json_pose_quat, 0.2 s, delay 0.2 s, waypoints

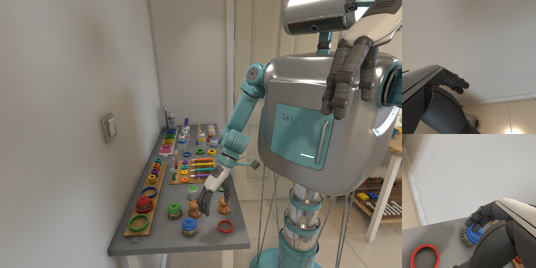R 412 -86 92, 0 0 -100, 100 2 0, 74, tips 15 2 125, 24 91 125, 7 92 125. L 396 231 492, 0 0 -100, -100 0 0, 96, tips 15 12 123, 21 -106 124, 4 -106 125. Base. Camera 751 355 570, -52 -77 -37, -82 57 -5
{"right": {"position": [0.412, -0.086, 0.092], "rotation": [0.001, 0.701, 0.713, 0.002], "gripper": 0.074, "thumb": [0.015, 0.002, 0.125], "index": [0.024, 0.091, 0.125], "middle": [0.007, 0.092, 0.125]}, "left": {"position": [0.396, 0.231, 0.492], "rotation": [0.000, 0.707, -0.707, 0.000], "gripper": 0.096, "thumb": [0.015, 0.012, 0.123], "index": [0.021, -0.106, 0.124], "middle": [0.004, -0.106, 0.125]}, "base": [0.000, 0.000, 0.000]}

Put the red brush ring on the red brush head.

{"right": {"position": [0.395, -0.062, 0.076], "rotation": [-0.001, 0.700, 0.714, 0.005], "gripper": 0.075, "thumb": [0.015, 0.002, 0.124], "index": [0.024, 0.092, 0.125]}, "left": {"position": [0.396, 0.231, 0.491]}, "base": [0.000, 0.001, 0.001]}
